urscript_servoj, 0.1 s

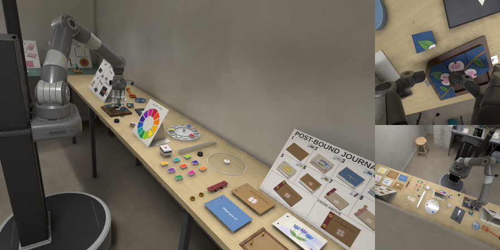R joints -76 41 -42 97 21 57 116, 479 430 59, 7 9 -99, -37 -92 -10, 51, tips 0 -38 160, 30 125 157, 0 36 162, -30 124 157. Torso joints 657. Base. Camera 49 -1183 625, 49 77 -40, 86 -49 12
servoj([-1.3236, 0.7139, -0.7259, 1.6975, 0.3679, 1.0002, 2.0214])
rq_move(169)
set_thumb([0.000, -0.038, 0.160])
set_index([0.030, 0.125, 0.157])
set_middle([0.000, 0.036, 0.162])
set_ring([-0.030, 0.124, 0.157])
set_torso([0.657])
set_base([0.000, 0.000, 0.0000])

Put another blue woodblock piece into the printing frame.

servoj([-1.3085, 0.6457, -0.6834, 1.7697, 0.4005, 0.8456, 1.8765])
set_index([0.030, 0.126, 0.156])
set_middle([0.000, 0.037, 0.162])
set_base([0.000, 0.000, 0.0001])
